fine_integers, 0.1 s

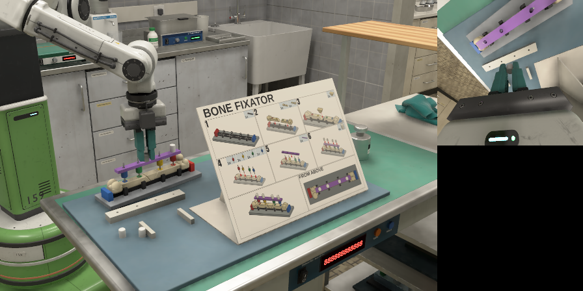R 736 -72 143, 1 -1 -100, 42 91 0, 14. Base. Camera 1583 -734 599, -63 68 -38, 73 68 0
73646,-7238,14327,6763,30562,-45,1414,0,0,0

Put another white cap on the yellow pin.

70612,-2365,14450,8614,30130,-15,0,3,-4,-3
